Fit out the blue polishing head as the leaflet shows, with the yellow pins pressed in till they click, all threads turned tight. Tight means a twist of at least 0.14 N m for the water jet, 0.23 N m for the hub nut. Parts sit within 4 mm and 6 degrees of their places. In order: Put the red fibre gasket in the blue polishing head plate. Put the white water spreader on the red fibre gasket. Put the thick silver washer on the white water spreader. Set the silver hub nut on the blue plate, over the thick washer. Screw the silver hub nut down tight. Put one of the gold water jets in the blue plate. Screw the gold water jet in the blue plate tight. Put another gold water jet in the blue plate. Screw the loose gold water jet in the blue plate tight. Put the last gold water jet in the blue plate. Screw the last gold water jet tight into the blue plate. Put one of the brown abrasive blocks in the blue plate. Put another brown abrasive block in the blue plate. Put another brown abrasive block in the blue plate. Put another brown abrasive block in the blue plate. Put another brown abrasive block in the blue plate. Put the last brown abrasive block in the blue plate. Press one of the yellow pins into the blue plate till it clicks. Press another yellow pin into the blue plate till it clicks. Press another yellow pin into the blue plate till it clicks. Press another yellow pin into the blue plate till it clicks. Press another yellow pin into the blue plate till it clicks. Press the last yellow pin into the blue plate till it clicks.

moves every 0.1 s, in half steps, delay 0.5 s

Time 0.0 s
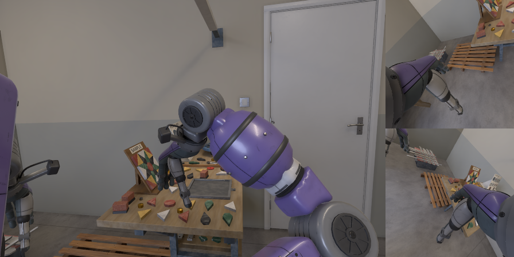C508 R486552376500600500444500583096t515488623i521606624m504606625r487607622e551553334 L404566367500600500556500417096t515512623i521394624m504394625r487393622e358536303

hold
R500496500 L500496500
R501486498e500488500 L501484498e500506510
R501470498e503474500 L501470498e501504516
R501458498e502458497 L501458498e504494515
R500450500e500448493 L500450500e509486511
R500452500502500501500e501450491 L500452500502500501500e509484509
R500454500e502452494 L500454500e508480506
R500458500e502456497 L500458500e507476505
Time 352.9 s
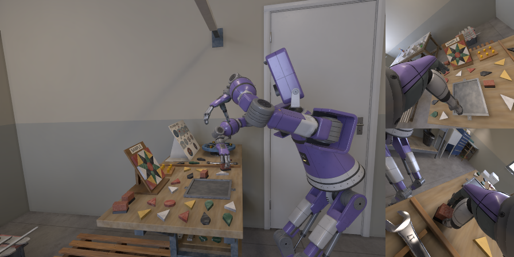C508 R546608598500600500518500402028t515524625i524567626m507567625r490541564e599544658 L529530541500600500599500515096t515512623i521394624m504394625r487393622e565517479

R500472500r500501497
R500444503500504500500
R507428522500518500500
R515424545500534500500r500501499
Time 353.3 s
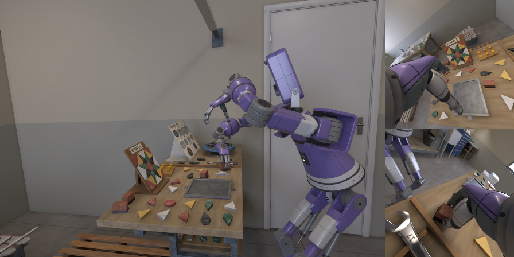C508 R546608598500600500518500402028t515524625i523567625m506567625r490541560e599544658 L529530541500600500599500515096t515512623i521394624m504394625r487393622e565517479

R524438571500554500500e599472523
R530456590498568499500e622478518
R532466601498576499500e627482507
R530468600500576500500e618480495
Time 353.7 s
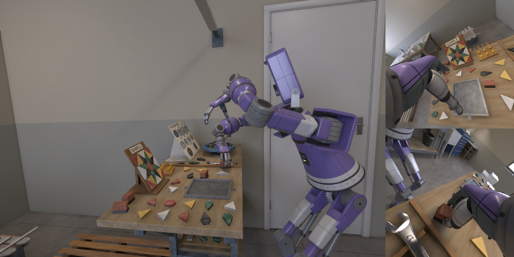C508 R546601599500600500515500401028t515524625i523567625m506567625r490542557e603542659 L529530541500600500599500515096t515512623i521394624m504394625r487393622e565517479

R530470600501576498500e614482487
R530470597500574500500
R531470598500574500500
R531474598501574498500
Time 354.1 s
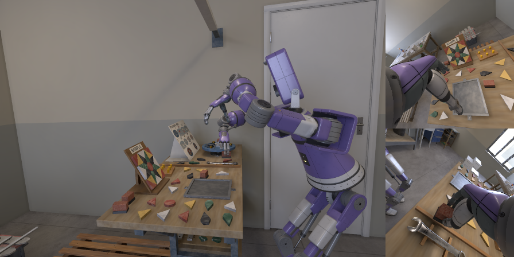C508 R551589615500600500474500403027t515524625i523567625m506567625r490543556e626537662 L529530541500600500599500514096t515512623i521394624m504394625r487393622e565517479

R532476601501576498500
R530482600500576500500e560474471
R531488598502576501500e550470471
R532494601500578500500e538462473
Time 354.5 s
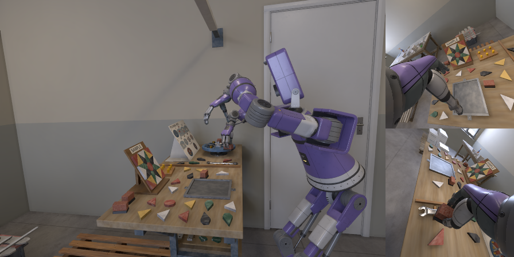C508 R557583636500600499427499431027t515524625i523567625m506567625r490543556e648532659 L529530541500600500599500515096t515512623i521394624m504394625r487393622e565517479

R532498601500576500500e522458479
R530500597501574498500e509458484
R530500597501576498500e498458489
R530500597503576500500
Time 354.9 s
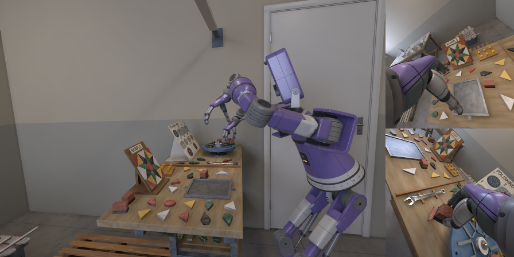C508 R563578657500600499402500480028t515524625i523567625m506567625r490543556e661527653 L529530541500600500599500515096t515512623i521394624m504394625r487393622e565517479

R532500601502576501500
R530500600500576500500
R529502598501576498500
R528508593501572498500
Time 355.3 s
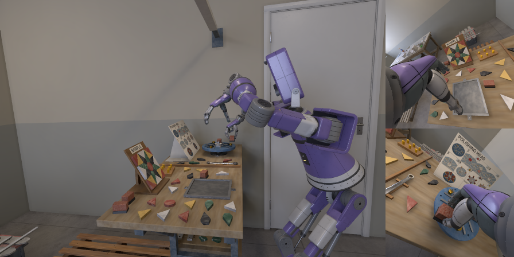C508 R570578678500600499406500534028t515524625i523567625m506567625r490543556e663518649 L529530541500600500599500515096t515512623i521394624m504394625r487393622e565517479

R522534569501554498500e463510521
R513556541501532498500
R503562517500514500500
R500552503
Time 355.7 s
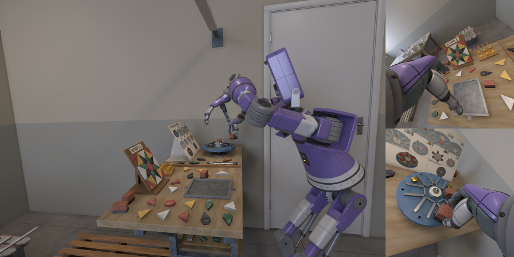C508 R576578699499600499439500579028t515524625i523567625m506567625r490543556e658512650 L529530541500600500599500515096t515512623i521394624m504394625r487393622e565517479

R500530497
hold
hold
hold
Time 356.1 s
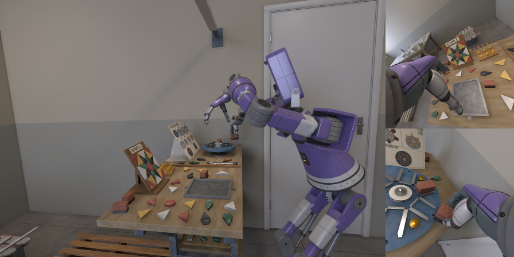C508 R580585712500600500468500595028t515524625i523567625m506567625r490543556e651514654 L529530541500600500599500515096t515512623i521394624m504394625r487393622e565517479

R498502499
R496504499501500498500
R492506497
R491504496
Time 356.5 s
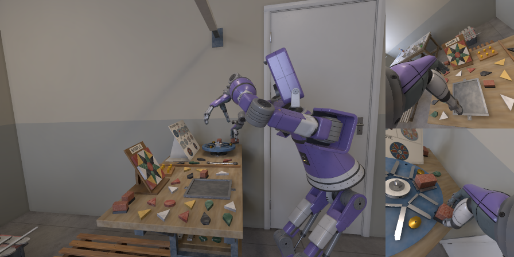C508 R580591711499600500469500595028t515524625i523567625m506567625r490543556e651515655 L529530541500600500599500515096t515512623i521394624m504394625r487393622e565517479

R488500496
R488500496
R488502496
R488502496
R486502495
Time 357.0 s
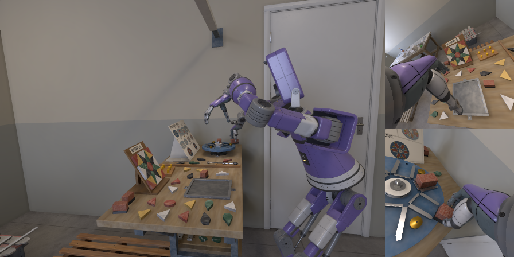C508 R579592711500600500469500595027t515524625i523567625m506567625r490543556e649516655 L529530541500600500599500515096t515512623i521394624m504394625r487393622e565517479

R488500496
R488502496
R488502496
R488500496
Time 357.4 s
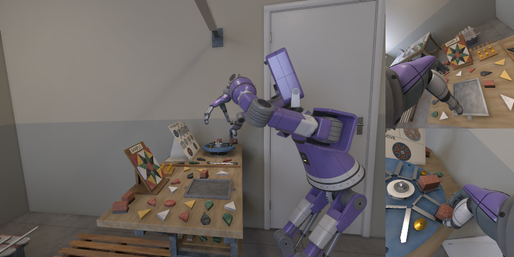C508 R577592710500600500469500595027t514524624i523566625m506567625r490543556e648516656 L529530541500600500599500514096t515512623i521394624m504394625r487393622e565517479

R488500496
R488500496
R488500496
R488500496
